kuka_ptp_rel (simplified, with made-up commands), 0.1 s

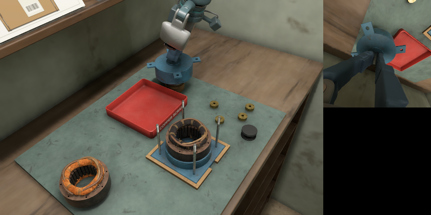R joints 44 48 75 18 42 -50, 594 -476 133, 34 -4 -94, 11 99 0, 11. Torso joints 248. Camera 412 180 545, 25 -71 -66, -96 -28 -6

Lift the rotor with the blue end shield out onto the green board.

PTP_REL {A1 0.01, A2 0.33, A3 -0.33, A4 0.08, A5 0.21, A6 -0.25}
GRIP(28.0)
